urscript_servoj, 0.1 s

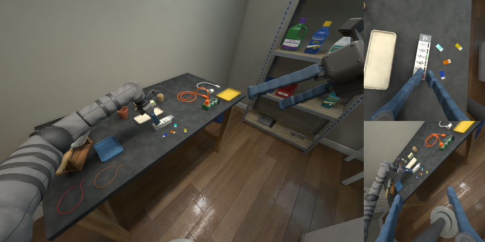R joints 83 67 -35 130 -108 106 24, 420 -213 1255, 47 49 -73, 27 -87 -41, 124. L joints 70 35 -66 76 104 -94 18, 683 195 925, 23 -26 -94, -72 -70 2, 8. Camera 104 5 1435, 76 5 -65, 6 -100 0
servoj([1.4514, 1.1668, -0.6174, 2.2608, -1.8881, 1.8528, 0.4227]) # right
rq_move(0) # right
servoj([1.2296, 0.6177, -1.1454, 1.3255, 1.8173, -1.6332, 0.3167]) # left
rq_move(239) # left

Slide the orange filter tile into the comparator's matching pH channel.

servoj([1.2221, 0.6071, -1.1168, 1.3223, 1.8163, -1.6675, -0.0326]) # left
rq_move(236) # left
